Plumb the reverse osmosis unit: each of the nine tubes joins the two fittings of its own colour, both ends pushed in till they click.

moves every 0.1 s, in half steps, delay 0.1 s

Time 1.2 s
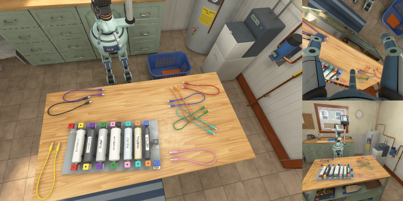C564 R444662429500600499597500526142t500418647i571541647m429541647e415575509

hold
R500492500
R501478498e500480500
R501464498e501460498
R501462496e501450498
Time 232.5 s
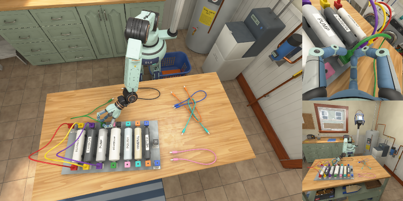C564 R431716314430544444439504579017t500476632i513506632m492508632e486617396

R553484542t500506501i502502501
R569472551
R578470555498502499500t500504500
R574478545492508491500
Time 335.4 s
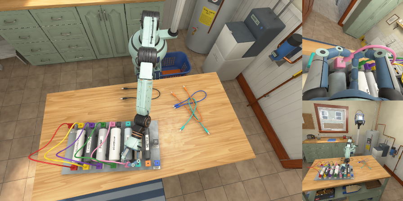C564 R474709255468521408406479528007t500486632i507507631m496510630e498649386

R498508499
R497506498
R496508499
R498508499
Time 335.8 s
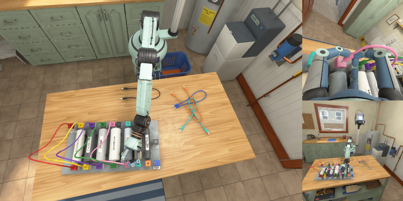C564 R473711254468521408406479528007t500486632i507507631m496510630e498651386

R500508500
R502510501
R502512501t500514492i489490489m508488491
R502512501t500515491i487490488m509487489
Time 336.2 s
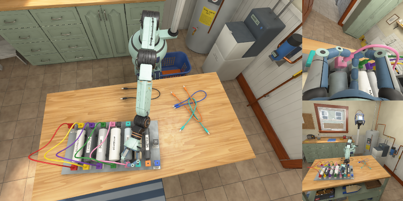C564 R473712254468521408406479528007t500486632i507507631m496510630e497652386

R502512501i486489487m510486489
hold
hold
R500504500
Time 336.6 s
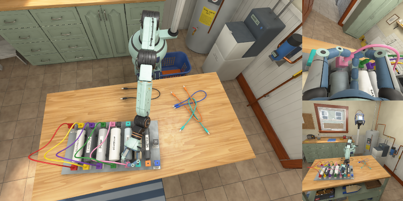C564 R473713254468521408406479528007t500486633i507507632m497510631e498653385

hold
hold
hold
R498502499508502496500t500521484i479485477m516482479
R500504500514500495500t500523482i477484473m519481475
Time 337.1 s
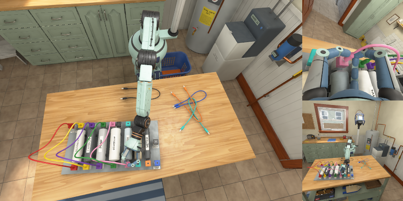C564 R473713254468521408406479528007t500486633i507507632m497510631e498653385

R502510501511500496500t500524481i476484472m519480474
R499516502
R500522503i476483472
R500528503
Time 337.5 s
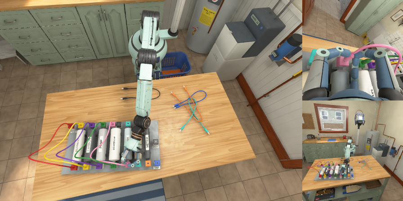C564 R473714254468527409406480527007t500487633i508507632m497511631e498653385

R500534503
R499540504
R498546503
R498550503
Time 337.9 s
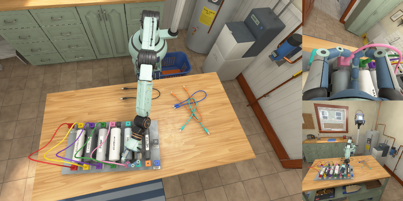C564 R474714254468526409406480527007t500487633i509507632m499511631e498654385

R497544500
hold
R498536499
R498526499
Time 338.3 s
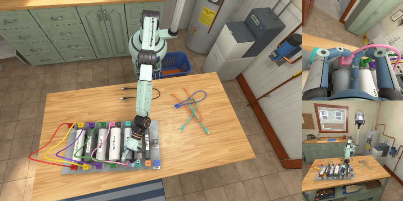C564 R474715255468526409406480527007t500487633i509507632m499511631e498655385

R498516499
R500508497
R500506497
hold
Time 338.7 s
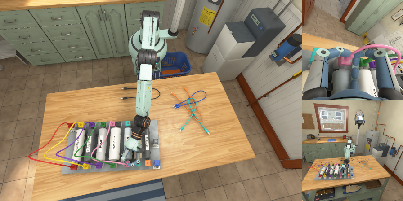C564 R473715255468528409406480527007t500487633i508507632m498511631e498653386

hold
R500504497t500522483i477485474m518484476
R500500497t500512491i487491487m509490488
R500496497t500500498i501499497m495498498
R500492500t500495500i507502500m489502501
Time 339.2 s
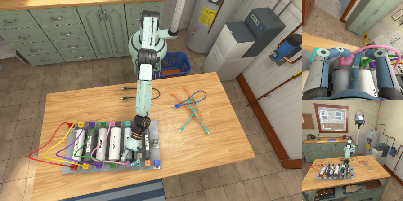C564 R473715255468528409406480527007t500487632i508507632m498511631e498652386

R502492507t500495500i509502501m487502502
R507492518t500496500i510501502m488502503
R520490540t500498500i509500502m493499502
R533482559t500500501i507499501m495497501
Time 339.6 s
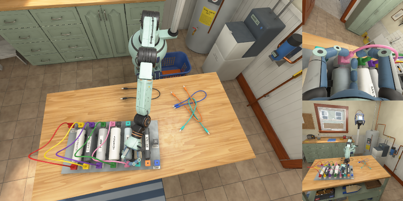C564 R474713257468528409406480527021t500481632i515510632m486513632e498649386

R552478571i502500501m496496501
R568474570t500501500i498500500m498496500
R575468570i496500500m501499500
R574468575m502500500
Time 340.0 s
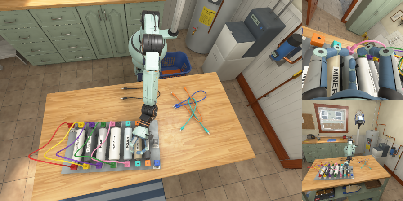C564 R486708272469528409406480526023t500482633i518509633m482509633e504631390

R568470583m502500500
R562474591
R554476595
R551476595
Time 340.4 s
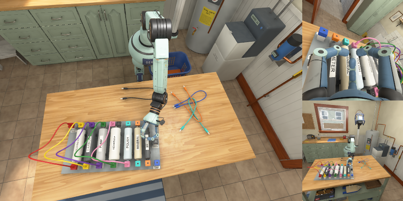C564 R500702290469528409406480526020t500482633i516509633m484509633e512615397

R551476595
R550476594
R547474594500504497500
R540474587498508489500
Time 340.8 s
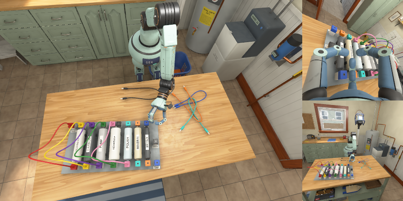C564 R510696311469528409406480527020t500482633i516509633m484509633e519603406

R534474575495520474500
R528476563491530461500
R526476556489532457500
R522476554489534457500
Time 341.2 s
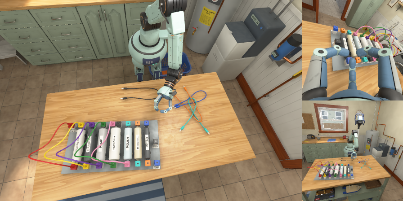C564 R517691326461532413409502541020t500482633i516509633m484509633e524594416

R519476551487534458500
R519478549487534458500
R519476549487534458500
R519476549487534458500
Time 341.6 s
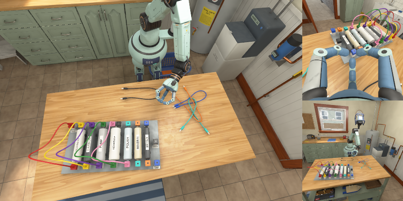C564 R521686337452538421427533560020t500482633i516509633m484509633e528588425

R522478548487536458500
R526482546487534460500
R532492541487534460500
R536502532488536459500
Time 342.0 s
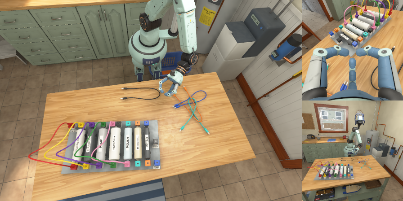C564 R526681348446547430459558570020t500482633i516509633m484509633e528582433

R536516509490538460500
R531528488490540463500
R525534476489542464500
R520534470488542466500
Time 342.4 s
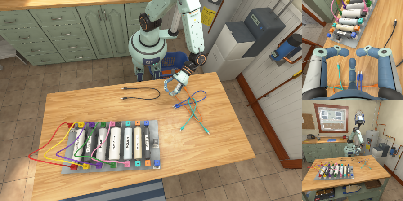C564 R533687349442559444505571570020t500482633i516509633m484509633e533586431

R515532469488542469500
R513530470488542469500
R513530470489542467500
R511530468489542467500
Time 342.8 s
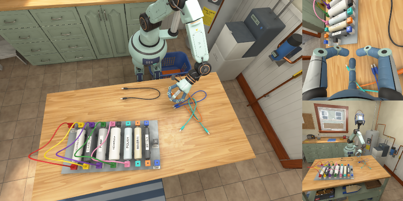C564 R536693343442568455538571559020t500482633i516509633m484509633e535591425

R511530468487544468500
R511528468488544469500
R511528468490544470500
R511530468490544470500
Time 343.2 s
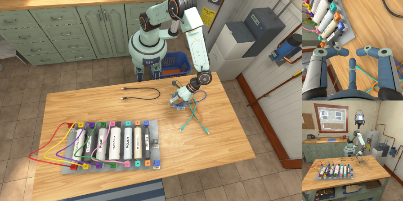C564 R539699337446578468570562535020t500482633i516509633m484509633e536598417

R511530468490544470500
R511530468490544470500
R510530470490544470500
R509528472491542471500
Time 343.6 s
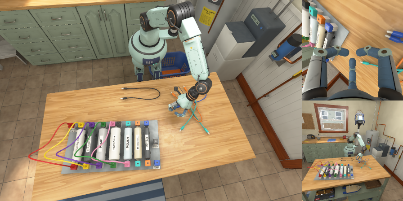C564 R542706330456587479589545503020t500482633i516509633m484509633e535605410

R506518482496526482500
hold
hold
hold
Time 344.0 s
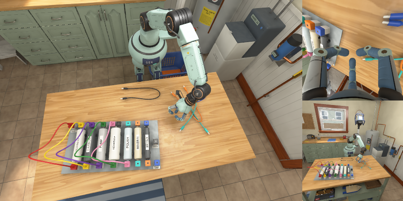C564 R543710327463591483593535488020t500482633i516509633m484509633e534610406

R504514485497520488500
R509526472493540475500
R509532467494546471500
R511532468495546469500
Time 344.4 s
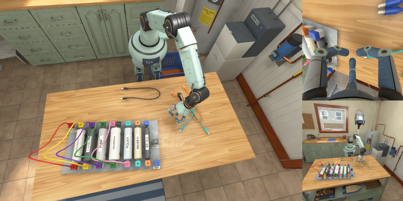C564 R544713324471595487592524470020t500482633i516509633m484509633e533613404

R511532468497546470500
R509530467499546472500
R509524474499536477500
R505516484499522484500
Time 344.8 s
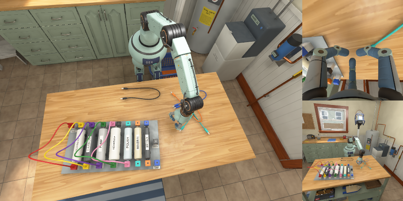C564 R547720317488599493579506439020t500482633i516509633m484509633e529622398

R503510492499512492500
R501506496498506496500
hold
hold
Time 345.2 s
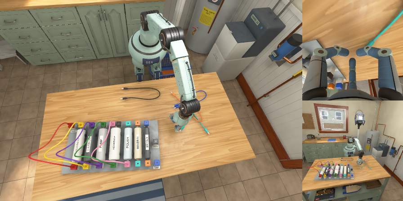C564 R548722315493600493574501433020t500482633i516509633m484509633e528625396

R500500500501500498500
hold
hold
hold
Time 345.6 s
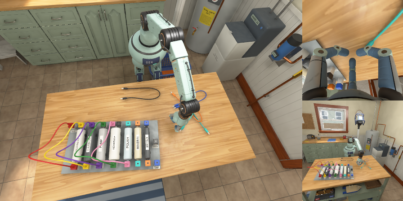C564 R548722315494600494574500433020t500482633i516509633m484509633e527625396

R526508495500502500500t500497500i503502500m498502500
R554516488
R566522484499502502500
R560522487
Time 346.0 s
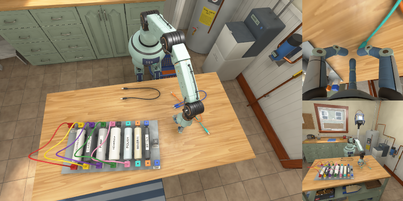C564 R555724314494600494573501432025t500479633i518511633m482510633e530630395

R539530491498502499500
R519534494
R507526498
R503512500
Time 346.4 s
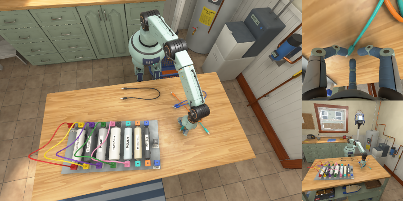C564 R563731312494600493573500431026t500479633i518511633m482510633e535642393

R500504500
R500502500
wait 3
R497502500
R494506501500498500500
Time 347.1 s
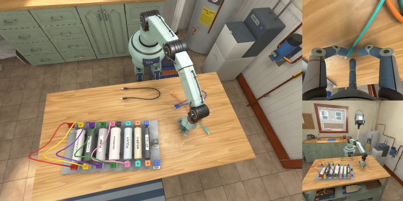C564 R563732312494600493573500431026t500479633i518511633m482510633e535642393

R494508501
R497510500
R500510500
R500510500
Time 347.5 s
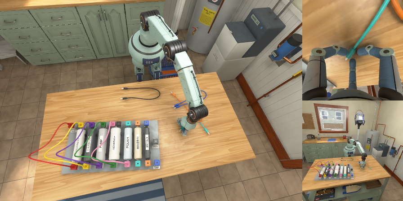C564 R562733312494600493573500432026t500479633i518511633m482510633e535642393

R500510500
R500510500
R500508500
R500506500
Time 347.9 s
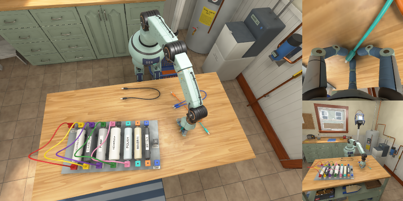C564 R562735312494600493573500432026t500479633i518511633m482511633e535644393

R500506500m499500500
R500500500
Ri501500501
hold
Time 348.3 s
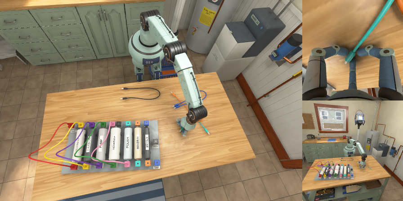C564 R562736312494600493573500432026t500479633i518511632m481511633e535644393

hold
hold
hold
Rt500505500i496497500m505497500
hold
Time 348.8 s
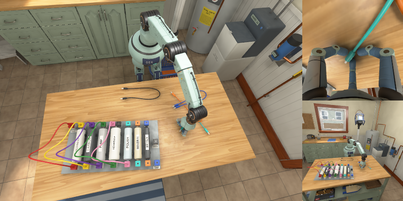C564 R562736312494600493573500432026t500479633i518511632m481511633e535644393

Rt500505500
Rt500499500i496498500m500500499
Ri498499500
Rt500504497i494497496m507495495
